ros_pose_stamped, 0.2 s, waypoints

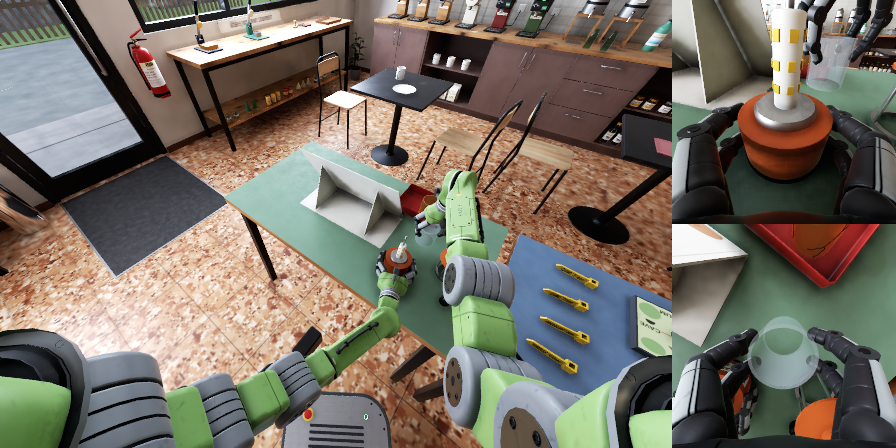R 668 -316 94, 18 0 -98, 2 -100 0, 54, tips 19 -36 146, 18 34 146, -18 35 146, -18 -37 146. L 570 -201 31, 93 -30 -21, -31 -95 0, 83, tips 18 51 147, 18 -49 147, -18 -49 147, -18 51 147. Base. Camera 111 1 771, 64 3 -76, 4 -100 0
right_pose: {position: {x: 0.6682, y: -0.3163, z: 0.0941}, orientation: {x: 0.996, y: 0.009, z: 0.090, w: 0.001}}
right_gripper: {position: 0.0537}
right_thumb: {thumb_x: 0.0185, thumb_y: -0.0357, thumb_z: 0.1465}
right_index: {index_x: 0.0184, index_y: 0.0340, index_z: 0.1461}
right_middle: {middle_x: -0.0184, middle_y: 0.0350, middle_z: 0.1464}
right_ring: {ring_x: -0.0184, ring_y: -0.0366, ring_z: 0.1464}
left_pose: {position: {x: 0.5705, y: -0.2007, z: 0.0306}, orientation: {x: 0.769, y: -0.121, z: 0.620, w: 0.098}}
left_gripper: {position: 0.0833}
left_thumb: {thumb_x: 0.0184, thumb_y: 0.0507, thumb_z: 0.1468}
left_index: {index_x: 0.0184, index_y: -0.0486, index_z: 0.1468}
left_middle: {middle_x: -0.0184, middle_y: -0.0494, middle_z: 0.1469}
left_ring: {ring_x: -0.0184, ring_y: 0.0512, ring_z: 0.1467}
base: {forward: 0.0000, left: 0.0000, turn_left: 0.000}

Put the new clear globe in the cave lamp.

right_pose: {position: {x: 0.6596, y: -0.3064, z: 0.1419}, orientation: {x: 0.996, y: 0.009, z: 0.088, w: 0.001}}
right_gripper: {position: 0.0388}
right_thumb: {thumb_x: 0.0183, thumb_y: -0.0225, thumb_z: 0.1437}
right_index: {index_x: 0.0184, index_y: 0.0126, index_z: 0.1408}
right_middle: {middle_x: -0.0184, middle_y: 0.0146, middle_z: 0.1417}
right_ring: {ring_x: -0.0184, ring_y: -0.0149, ring_z: 0.1417}
left_pose: {position: {x: 0.5702, y: -0.2009, z: 0.0302}, orientation: {x: 0.768, y: -0.121, z: 0.621, w: 0.098}}
left_gripper: {position: 0.0680}
left_thumb: {thumb_x: 0.0185, thumb_y: 0.0278, thumb_z: 0.1448}
left_index: {index_x: 0.0174, index_y: -0.0075, index_z: 0.1388}
left_middle: {middle_x: -0.0194, middle_y: -0.0074, middle_z: 0.1389}
left_ring: {ring_x: -0.0194, ring_y: 0.0063, ring_z: 0.1397}
base: {forward: 0.0000, left: 0.0001, turn_left: 0.000}
